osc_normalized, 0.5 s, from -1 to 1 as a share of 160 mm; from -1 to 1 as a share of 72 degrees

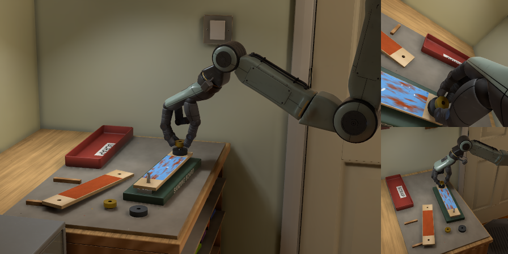R 578 44 935, 0 0 -100, 100 0 0, 20, tips 20 37 148, 31 76 149, 7 77 150, -13 49 74. Camera -190 1415 1407, 46 -85 -27, -88 -48 2

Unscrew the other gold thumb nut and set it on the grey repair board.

[0.001, 0.000, 0.075, -0.003, -0.001, 0.144, 0.91, -0.001, 0.010, -0.003, 0.000, -0.010, 0.000, 0.002, -0.004, -0.001, 0.000, 0.012, -0.030]
